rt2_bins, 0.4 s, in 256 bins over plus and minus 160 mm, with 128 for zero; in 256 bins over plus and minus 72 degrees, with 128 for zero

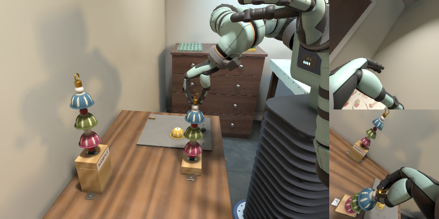R 525 77 239, 0 0 -100, 82 -57 0, 7, tips 13 28 104, 20 47 105, 5 48 105. L 546 315 475, 94 -35 1, -33 -88 -34, 81, tips 13 10 103, 18 -89 104, 3 -90 105. Base. Camera 690 601 483, -13 -88 -45, -99 16 -1

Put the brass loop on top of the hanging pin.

0 127 127 128 128 128 156 218 126 118 130 129 134 129 128 134 129 128 128 128 128 128 128 0 128 128 128 128 128 128 128 128 128 128 128 128
